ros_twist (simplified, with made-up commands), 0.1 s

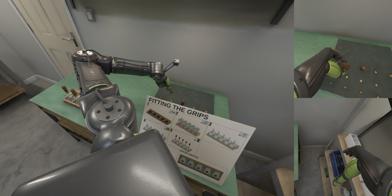R 506 -189 505, 0 0 -100, 100 0 0, 96, tips 15 -12 123, 21 106 124, 4 106 125, -13 107 122, -28 104 102. L 398 493 160, 42 -33 -84, -28 -93 22, 13, tips 14 -33 124, 24 -62 125, 6 -60 125, -10 -43 56, -22 -41 51. Base. Head 66 46. Camera 55 75 616, 28 63 -72, 91 -41 0

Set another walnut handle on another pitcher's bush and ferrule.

right_twist: {linear: {x: 0.000, y: 0.000, z: 0.000}, angular: {x: 0.00, y: 0.00, z: 0.00}}
right_gripper: {position: 0.096}
right_thumb: {thumb_x: 0.000, thumb_y: 0.000, thumb_z: 0.000}
right_index: {index_x: 0.000, index_y: 0.000, index_z: 0.000}
right_middle: {middle_x: 0.000, middle_y: 0.000, middle_z: 0.000}
right_ring: {ring_x: 0.000, ring_y: 0.000, ring_z: 0.000}
right_little: {little_x: 0.000, little_y: 0.000, little_z: 0.000}
left_twist: {linear: {x: -0.246, y: 0.125, z: 0.015}, angular: {x: -0.54, y: 0.12, z: 0.84}}
left_gripper: {position: 0.001}
left_thumb: {thumb_x: 0.000, thumb_y: 0.000, thumb_z: 0.000}
left_index: {index_x: 0.000, index_y: 0.000, index_z: 0.000}
left_middle: {middle_x: 0.000, middle_y: 0.000, middle_z: 0.000}
left_ring: {ring_x: 0.000, ring_y: 0.000, ring_z: 0.000}
left_little: {little_x: 0.000, little_y: 0.000, little_z: 0.000}
cmd_vel: {linear: {x: 0.000, y: 0.000}, angular: {z: 0.00}}
head: {pan: 0.00, tilt: 0.00}
